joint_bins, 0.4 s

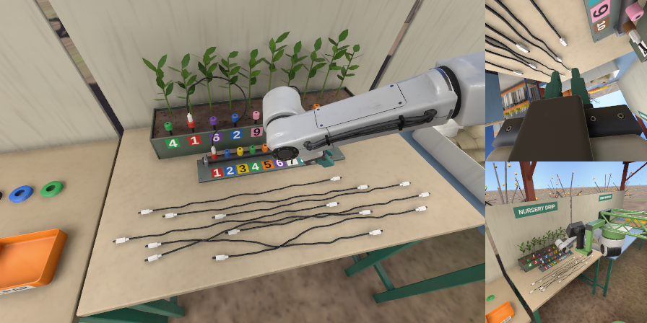R joints 40 96 -118 110 75 -102 2, 821 -115 123, -4 -66 -75, 95 -27 19, 19. Torso joints 459. Base. Head -12 50. Camera 518 179 536, 63 -13 -77, -21 -98 0

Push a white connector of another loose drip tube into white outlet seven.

101 113 97 104 115 121 96 52 128 128 128 128 128 128
